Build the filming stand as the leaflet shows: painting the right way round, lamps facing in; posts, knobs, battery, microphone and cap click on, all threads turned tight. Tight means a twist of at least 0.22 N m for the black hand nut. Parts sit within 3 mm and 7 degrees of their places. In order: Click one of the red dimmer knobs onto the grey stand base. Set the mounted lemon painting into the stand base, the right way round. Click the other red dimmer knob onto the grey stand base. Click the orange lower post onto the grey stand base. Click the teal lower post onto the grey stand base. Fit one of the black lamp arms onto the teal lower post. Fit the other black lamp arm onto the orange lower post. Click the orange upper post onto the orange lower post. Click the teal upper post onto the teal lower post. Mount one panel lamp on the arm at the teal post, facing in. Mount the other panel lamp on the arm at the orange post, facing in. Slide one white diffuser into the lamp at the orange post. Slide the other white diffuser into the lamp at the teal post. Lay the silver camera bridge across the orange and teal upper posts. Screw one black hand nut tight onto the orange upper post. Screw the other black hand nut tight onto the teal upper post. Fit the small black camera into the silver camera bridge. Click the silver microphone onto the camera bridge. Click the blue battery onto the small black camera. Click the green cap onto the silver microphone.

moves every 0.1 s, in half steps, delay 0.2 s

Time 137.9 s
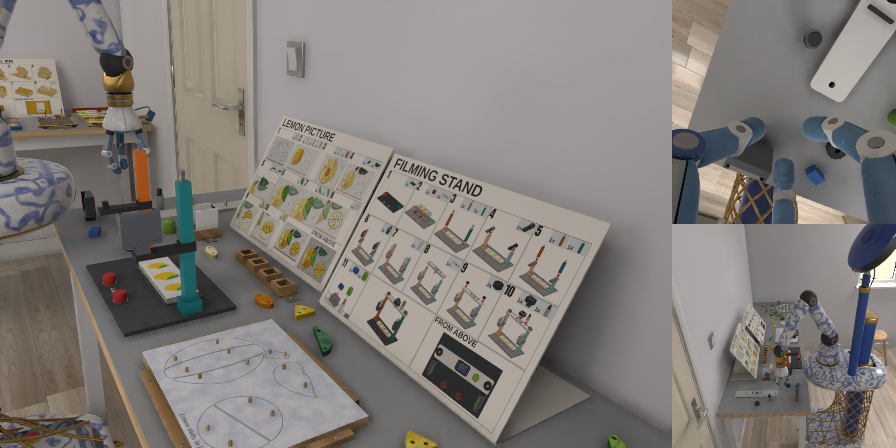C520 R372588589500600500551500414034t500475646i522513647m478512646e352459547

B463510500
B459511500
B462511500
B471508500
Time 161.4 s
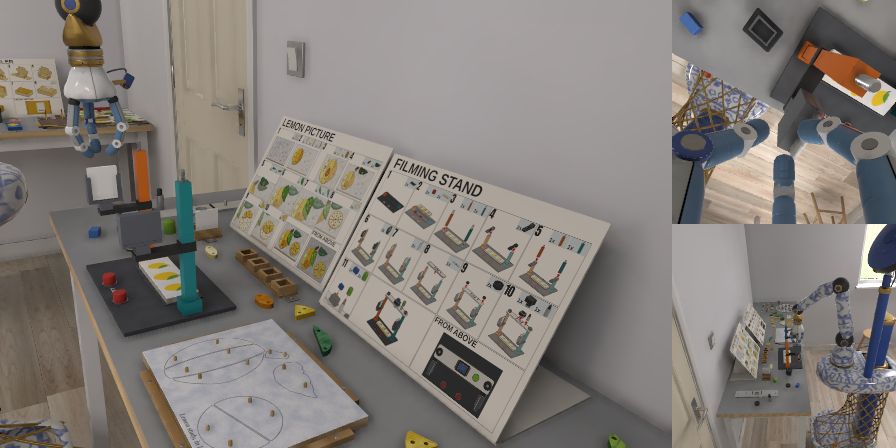C520 R391558515503600500555499416027t500478647i518511647m482511647e324449507

R572550587500502502500
R583560575500504502500
R588564571
R590564567502504500500
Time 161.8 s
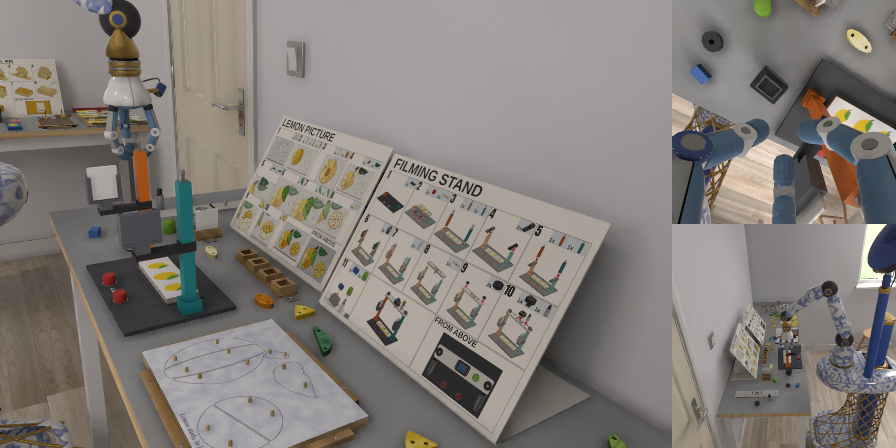C520 R404567535500600499554499416027t500478647i518511647m482511647e342456518

R589564563
R587566557
R580564552500502498500
R556556536
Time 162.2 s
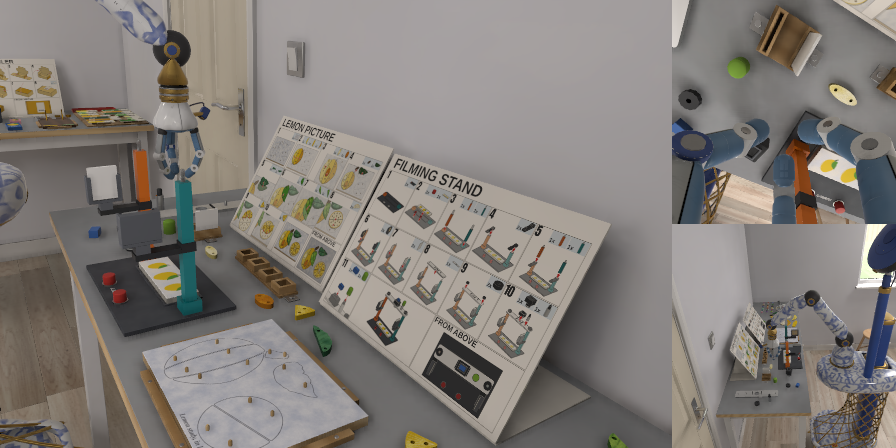C520 R422581549499600499552500414027t500478647i518511647m482511647e361470529

R530544521
R513524507
hold
hold
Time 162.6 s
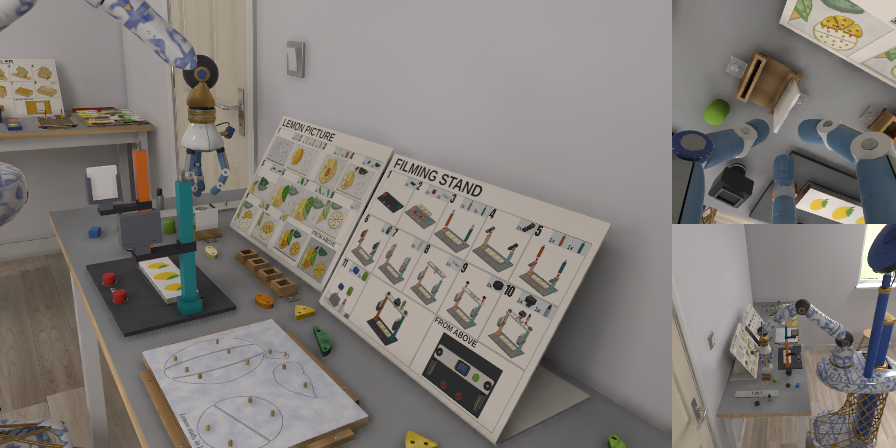C520 R430590554499600499551500414027t500478647i518511647m482511647e369480534

hold
R504524498502498500500
R504548496502496500500
R504558496
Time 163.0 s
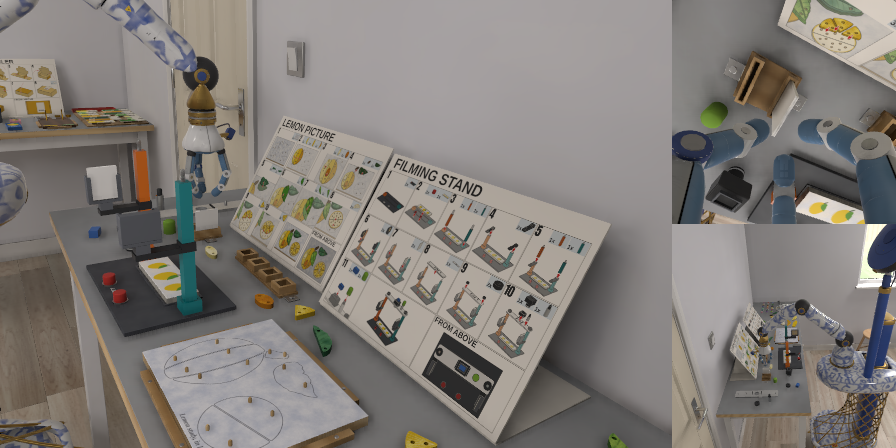C520 R430591554500600500551500414027t500478647i518511647m482511647e369481533

R502552496
R500532498
hold
R500500500
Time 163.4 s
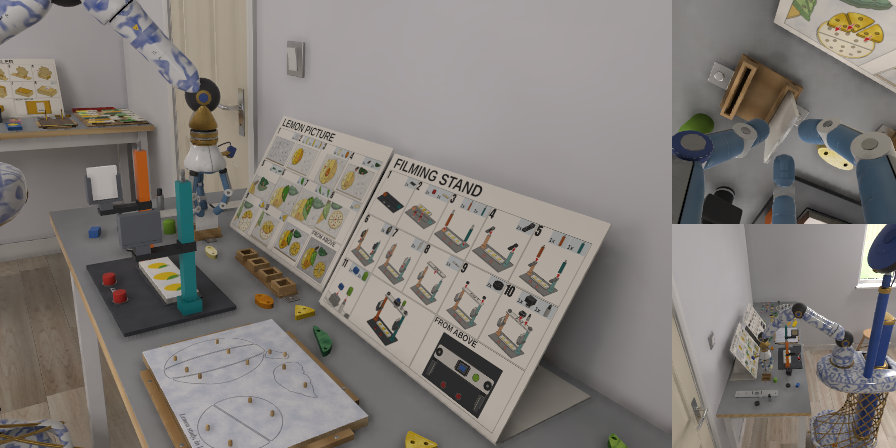C520 R431602553500600500552500415027t500478647i518511647m482511647e373486534

hold
Rt500503500i497498500m503498500
Rt500506500i495497500m505497500
hold
Rt500506500i495497500m505497500
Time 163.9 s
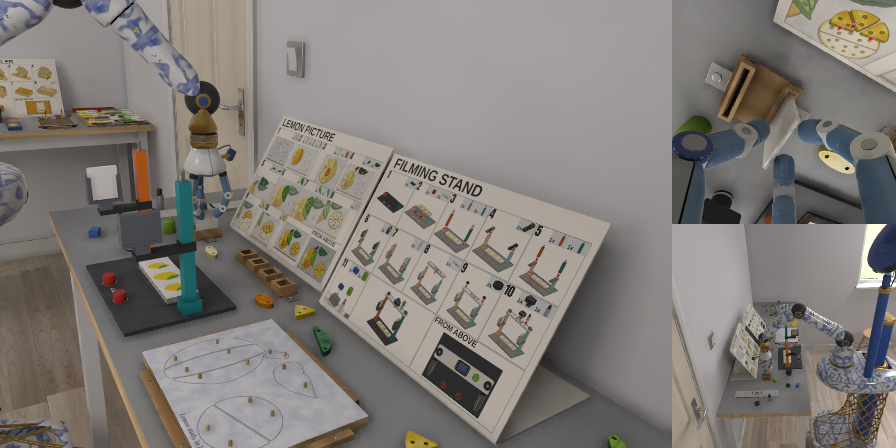C520 R431602553500600500552500415022t500481647i516510647m484510647e374486534

Rt500506500i495497500m505497500
Rt500506500i495497500m505497500
Rt500506500i495497500m505497500
Rt500502499i495497499m506497499
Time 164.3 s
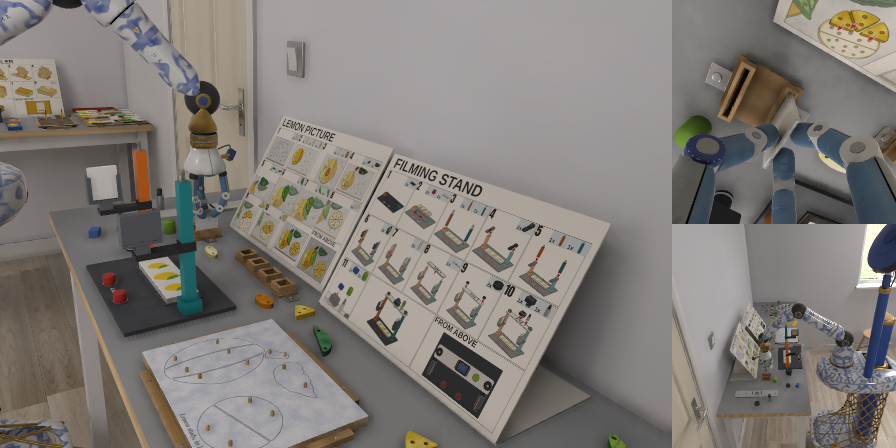C520 R431602553500600500552500415009t500488647i511506647m489506647e373486534

Rt500500499i499499499m506496499
Rt500506497i494496496m506496496
Rt500514493i486491491m512492491
Rt500521489i478487484m520487483
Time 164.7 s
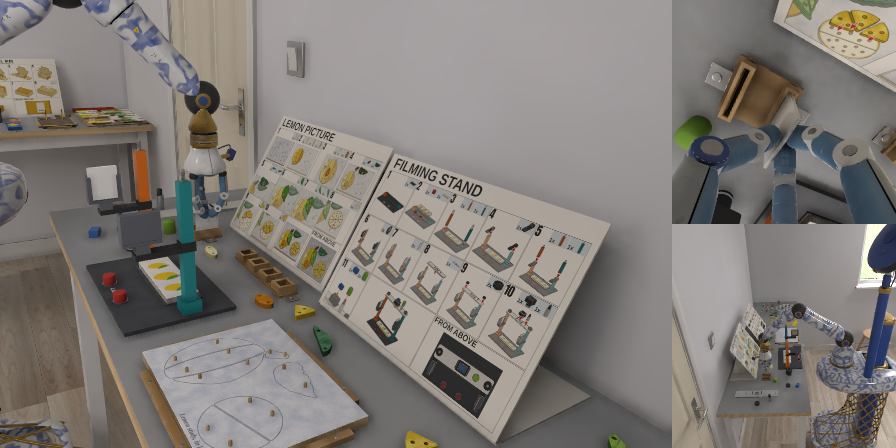C520 R431602553500600500553500415004t500488647i508505647m493505647e373486534

R500494500t500521488i477486482m522486481
R500472496i479486483m522486482
R500446486
R498428448m521486483
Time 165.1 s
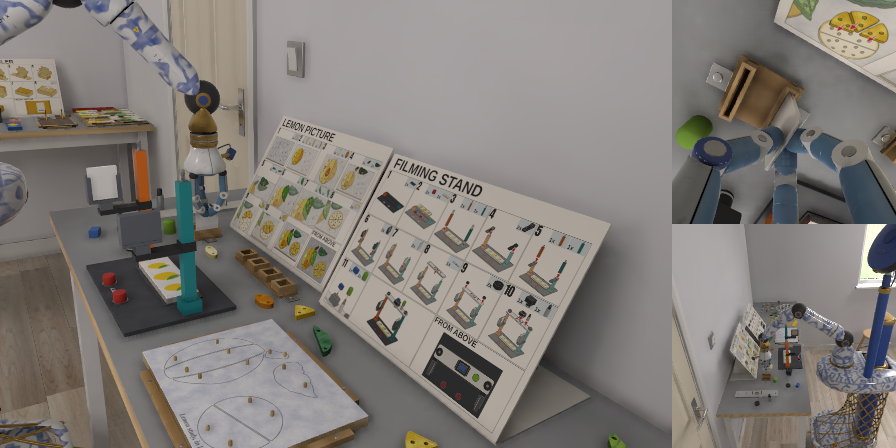C520 R431600553500600501553500415000t500491646i506505646m495505646e373485534

R496422410500498500500
R495426384498498500500
R494434376
R494438372496500500500
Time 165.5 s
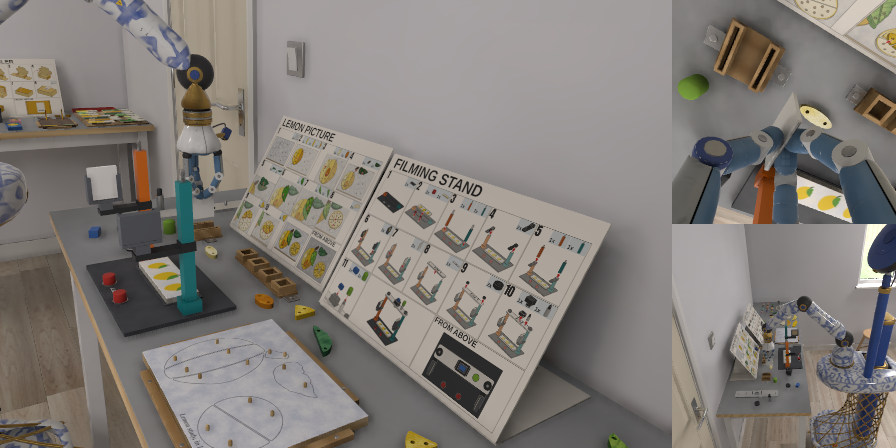C520 R430584537501600500553500415000t500491646i506505645m495505646e367473524

R494438370496498498500
R494436368
R494438368498498500500
R496440368496498500500
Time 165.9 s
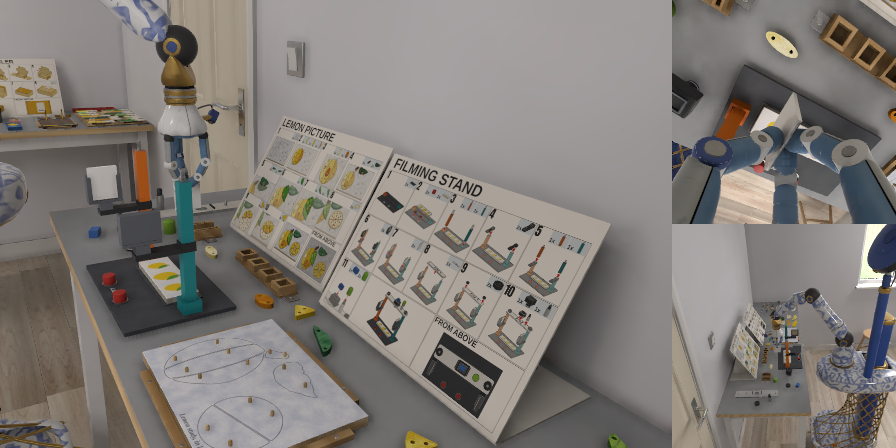C520 R429571510502600499554498416000t500491646i506505645m495505646e360465512

R496438368
R494438372496498498500
R494442372
R494446370
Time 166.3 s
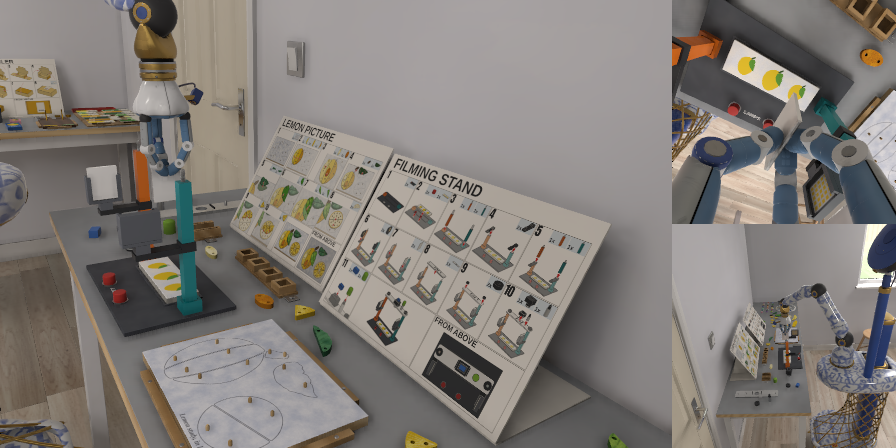C520 R429558482503600497555496417000t500491646i506505645m495505646e356462502

R495456378498500500500
R496484406m520485484
R498510442
R499514474498500500500
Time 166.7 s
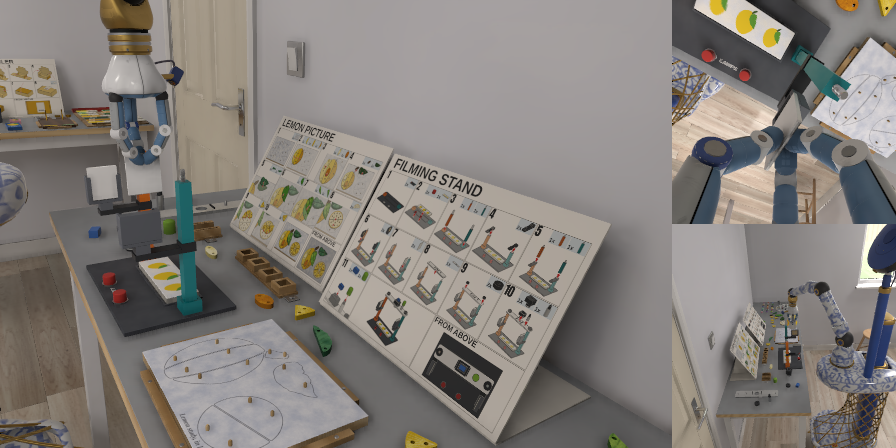C520 R428549457504600496556495417000t500491646i506505645m495505646e356463493

hold
R500500500498500498500
hold
hold
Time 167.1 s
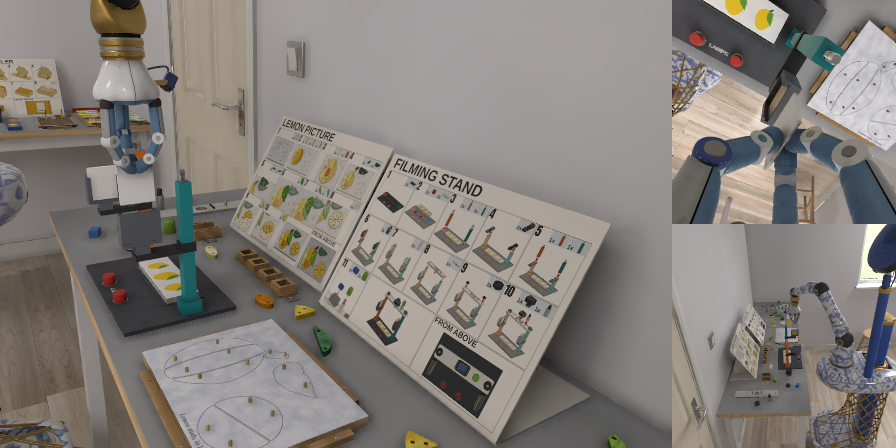C520 R428551454504600495556494417000t500491646i506505645m495505646e357464492

hold
R498504502504500502500
R498510502507500505500
R498512500509500505500e508510481
R498510500509502505500
